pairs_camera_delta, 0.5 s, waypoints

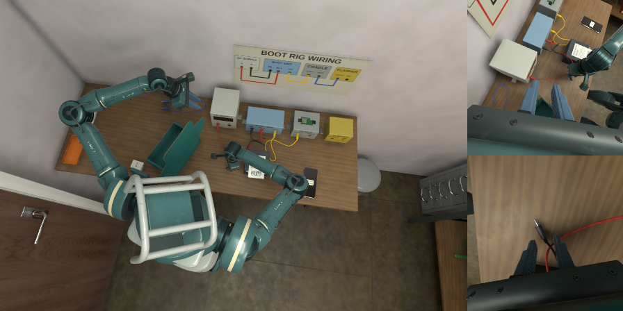R -13 46 1338, -6 33 94, -27 -91 31, 30. L -148 -212 1087, 55 24 80, 4 95 -31, 24. Base. Camera 1322, 0 -32 -95

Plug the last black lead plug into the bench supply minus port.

R: position x=-11 y=+14 z=+18 rotation rx=+0.7 ry=+1.8 rz=-3.3 | L: position x=+0 y=+0 z=+0 | base forward=+0 left=+0 turn_left=+0.0
